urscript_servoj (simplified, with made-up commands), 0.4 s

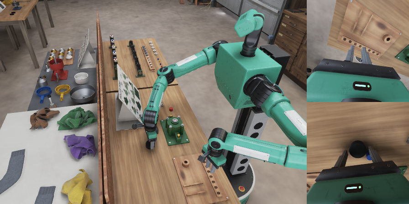R joints 72 -1 -89 63 73 -83 62, 627 105 31, 0 0 -100, 6 -100 0, 68. L joints 112 88 -120 127 -94 83 -125, 402 432 156, 0 0 -100, 27 -96 0, 24. Torso joints 692. Base. Camera 818 1016 1083, -17 -76 -62, -98 22 1
right: servoj([1.2590, -0.0215, -1.5471, 1.1004, 1.2707, -1.4543, 1.0788])
right: rq_move(98)
left: servoj([1.9525, 1.5334, -2.0976, 2.2246, -1.6475, 1.4480, -2.1759])
left: rq_move(199)
set_torso([0.692])
set_base([0.000, 0.000, 0.0000])

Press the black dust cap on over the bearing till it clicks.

right: servoj([1.2407, -0.0279, -1.5535, 1.0804, 1.2590, -1.4374, 1.0600])
